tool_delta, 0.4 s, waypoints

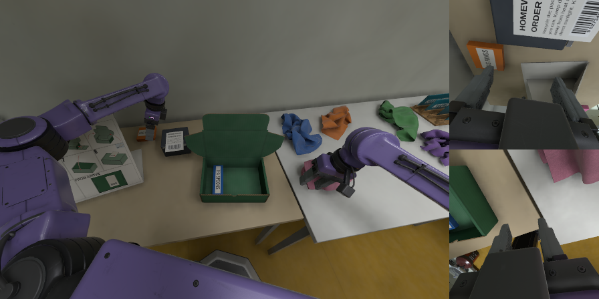R 285 489 248, -23 97 5, 95 24 -19, 44. L -310 487 497, -39 92 -5, 9 -2 -100, 94. Base. Head 13 52. Camera 616, 0 78 62, 100 0 0

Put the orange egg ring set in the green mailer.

R500500500 L464426563499486493500 B500500500
